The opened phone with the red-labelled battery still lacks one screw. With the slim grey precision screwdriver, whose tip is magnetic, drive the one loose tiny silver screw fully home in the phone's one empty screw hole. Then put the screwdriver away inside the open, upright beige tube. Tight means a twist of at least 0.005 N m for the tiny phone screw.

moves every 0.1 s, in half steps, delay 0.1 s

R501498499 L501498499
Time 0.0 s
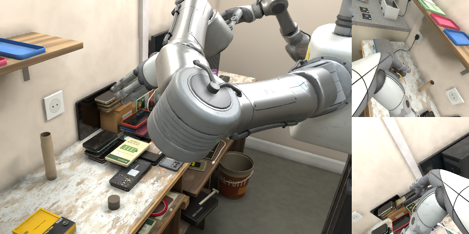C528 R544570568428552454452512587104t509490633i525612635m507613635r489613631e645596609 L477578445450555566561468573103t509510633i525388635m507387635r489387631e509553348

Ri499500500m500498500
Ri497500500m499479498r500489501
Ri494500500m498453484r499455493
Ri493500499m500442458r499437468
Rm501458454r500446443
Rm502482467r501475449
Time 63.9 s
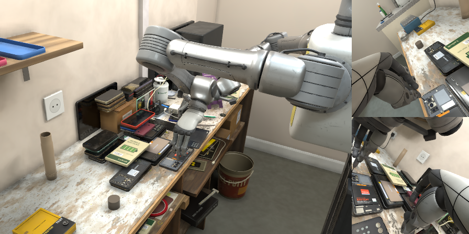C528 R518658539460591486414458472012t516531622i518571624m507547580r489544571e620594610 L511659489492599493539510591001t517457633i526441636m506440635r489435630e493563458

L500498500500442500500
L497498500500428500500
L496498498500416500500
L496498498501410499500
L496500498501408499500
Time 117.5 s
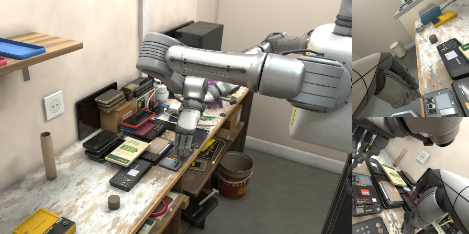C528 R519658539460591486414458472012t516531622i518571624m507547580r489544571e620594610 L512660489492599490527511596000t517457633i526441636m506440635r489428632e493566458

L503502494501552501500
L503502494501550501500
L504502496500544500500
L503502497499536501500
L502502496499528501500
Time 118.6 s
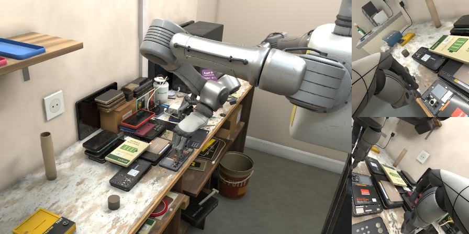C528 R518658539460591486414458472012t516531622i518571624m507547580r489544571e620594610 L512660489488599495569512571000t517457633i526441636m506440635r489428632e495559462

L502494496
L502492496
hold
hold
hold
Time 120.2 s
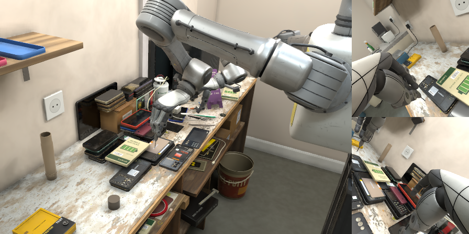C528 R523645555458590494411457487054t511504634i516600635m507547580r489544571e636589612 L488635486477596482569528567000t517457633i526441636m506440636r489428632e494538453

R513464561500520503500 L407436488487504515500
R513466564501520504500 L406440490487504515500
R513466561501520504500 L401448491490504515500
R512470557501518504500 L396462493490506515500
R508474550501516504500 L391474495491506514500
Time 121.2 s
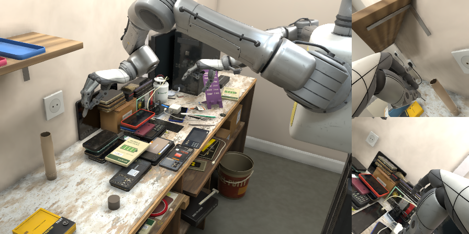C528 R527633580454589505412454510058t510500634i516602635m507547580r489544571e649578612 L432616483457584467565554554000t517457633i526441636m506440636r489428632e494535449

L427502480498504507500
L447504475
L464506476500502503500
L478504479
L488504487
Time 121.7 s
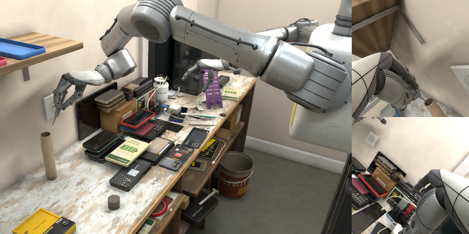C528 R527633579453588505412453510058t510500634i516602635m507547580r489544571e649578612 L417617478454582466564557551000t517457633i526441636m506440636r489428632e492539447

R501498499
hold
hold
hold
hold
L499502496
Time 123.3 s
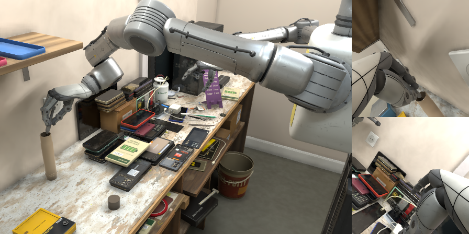C528 R527633580453588505412453510058t510500634i516602635m507547580r489544571e649578612 L410629473462589473569546556000t517457633i526441636m506440636r489428632e488546441

L495522491506502495500
L496518493504500496500
L497510494
hold
hold
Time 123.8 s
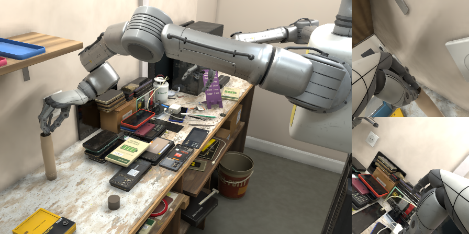C528 R527633580453588505412453510058t510500634i516602635m507547580r489544571e649578612 L409633472465590476570543557000t517457633i526441636m506440636r489428632e487549440

hold
Lt501494498i498506498m500501499
Lt500499500i500501500m500501500
Lt500501500i500499500m500499500r500499500
hold
Lt500501500i500499500m500499500r500498500
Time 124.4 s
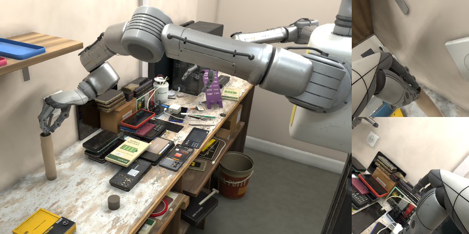C528 R527633580453588505412453510058t510500634i516602635m507547580r489544571e649578612 L409633472465590476570543557003t517458634i527439636m506439636r489427632e487549440

Lm500498500r500498500
Lt499505500i500495500m500494500r500495500
Lt498511500i500489499m500490500r500492500
Li498490498m500491499r500494500
Li498494499m500496499r500498500
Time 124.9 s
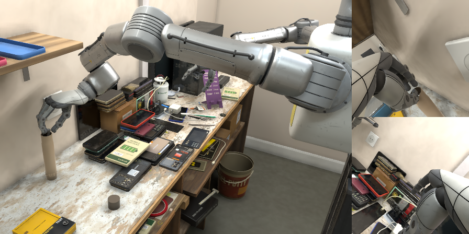C528 R527633580453588505412453510058t510500634i516602635m507547580r489544571e649578612 L409633472465590476570543557022t516468634i526430635m506429636r489419632e487549440

Lt500501500i499499500r500501500
Lr500503500
hold
Li500501500r500503500
Lr500503500
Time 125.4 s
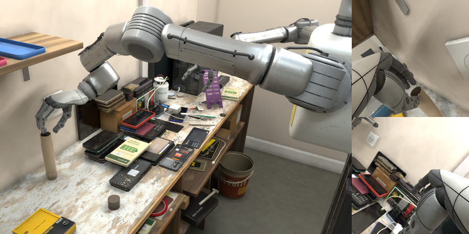C528 R527633580453588505412453510058t510500634i516602635m507547580r489544571e649578612 L409633472465590476570543557024t515469634i525429635m506429635r489422632e487549440

Lr500503500
Lr500503500
Lr500503500
Lr500503500
Lt499504500i500497500m500497500r500499500
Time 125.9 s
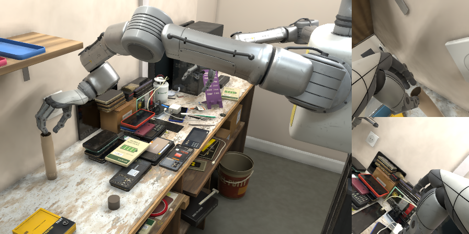C528 R527633580453588505412453510058t510500634i516602635m507547580r489544571e649578612 L409633472465590476570543557023t515469634i525430635m506429635r489427632e487549440

L504494499t499507500i500493500m500494500r500494500
L508488500t498510500i500490500m500491500r500491500
L523480501500502500500t498511500i500489500m500490500r500489500
L541476503499504501500t498511500i500489500m500489500r500489500
L564474504496508504500t498511500i500489500m500489500r500489500
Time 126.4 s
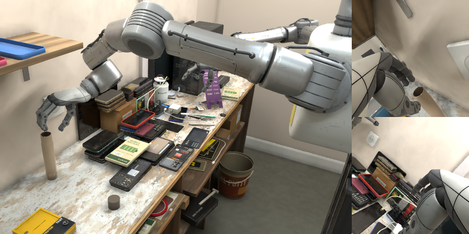C528 R527633580453588505412453510058t510500634i516602635m507547580r489544571e649578612 L413630473464590476571543555050t513482634i525416635m506416635r489414632e488544439

L583476504494510505500t498511500i500489500m500489500r500489500
L598480502493510507500t499509500i500491500m500491500r500492500
L605482501491512505500
L599484501493512504500e518462519
L588486500493510504500
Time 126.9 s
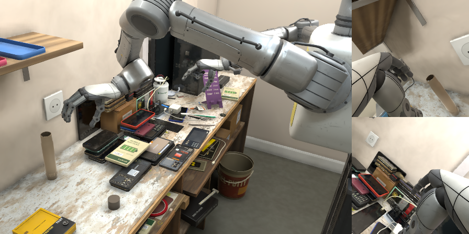C528 R527633580453588505412453510058t510500634i516602635m507547580r489544571e649578612 L437624474456586476574550545074t511494634i525404635m507404635r489403632e491531440

L565490500494506503500
L543494499496504501500
L520498498
hold
hold
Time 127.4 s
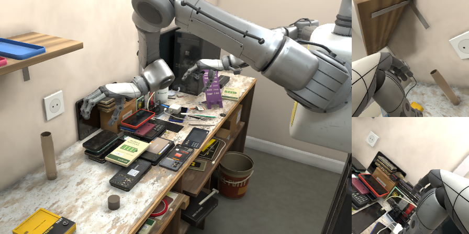C528 R527633580453588505412453510058t510500634i516602635m507547580r489544571e649578612 L446623474453585475575553541074t511494634i525404635m507404635r489403632e493528442

hold
hold
hold
hold
hold
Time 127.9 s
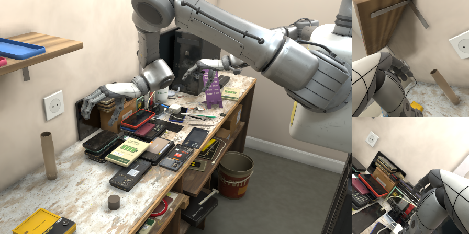C528 R527633580453588505412453510058t510500634i516602635m507547580r489544571e649578612 L447623474454585474575553541074t511494634i525404635m507404635r489403632e493528442

hold
hold
hold
hold
hold
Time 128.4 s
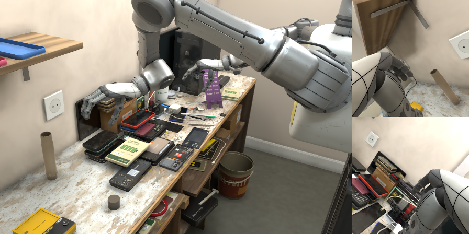C528 R527633580453588505412453510058t510500634i516602635m507547580r489544571e649578612 L447623474454585474575553541074t511494634i525404635m507404635r489403632e493528442

done
